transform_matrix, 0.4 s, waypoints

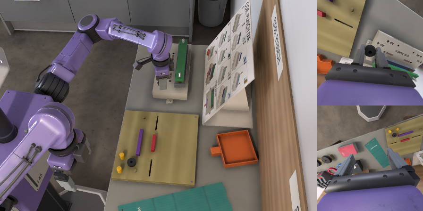R 346 -101 354, 0 1 -100, 1 100 1, 94. L 439 407 110, -1 -1 -100, -34 94 0, 32. Base. Camera 677 -423 1148, -18 56 -81, 97 23 -6
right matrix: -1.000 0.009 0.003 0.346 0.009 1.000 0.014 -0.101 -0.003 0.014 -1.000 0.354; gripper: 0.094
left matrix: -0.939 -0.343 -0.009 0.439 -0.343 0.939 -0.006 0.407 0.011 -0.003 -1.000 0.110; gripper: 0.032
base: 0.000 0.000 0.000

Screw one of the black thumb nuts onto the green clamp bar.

right matrix: -1.000 0.009 0.002 0.346 0.009 1.000 0.014 -0.101 -0.002 0.014 -1.000 0.354
left matrix: -0.183 -0.983 0.001 0.472 -0.983 0.183 0.001 0.449 -0.001 -0.001 -1.000 0.124; gripper: 0.000
